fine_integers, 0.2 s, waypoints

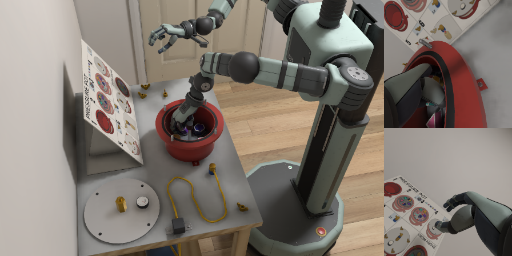R 551 -251 257, 77 29 -57, 58 4 81, 35, tips 13 15 105, 20 63 105, 5 63 106, -8 34 55. L 496 -48 42, -12 -4 -99, -94 -31 13, 47, tips 13 -9 104, 20 -69 106, 5 -69 105, -8 -34 56. Base. Camera 677 952 1101, -14 -67 -73, -98 21 0
55147,-25075,25705,15534,18737,11071,3536,1258,1518,10457,1966,6325,10514,529,6302,10574,-813,3364,5514,49622,-4802,4203,24571,-17810,-1084,4715,1261,-945,10438,1986,-6911,10568,525,-6929,10518,-811,-3383,5555,0,0,0

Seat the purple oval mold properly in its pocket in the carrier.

55156,-25131,25683,15593,18786,11013,3555,1255,1431,10460,1961,6309,10511,527,6306,10570,-815,3364,5524,49675,-4779,4030,24683,-17648,-1015,3889,1261,-1545,10438,1986,-6511,10568,525,-6428,10518,-813,-3382,5565,30,-43,-4
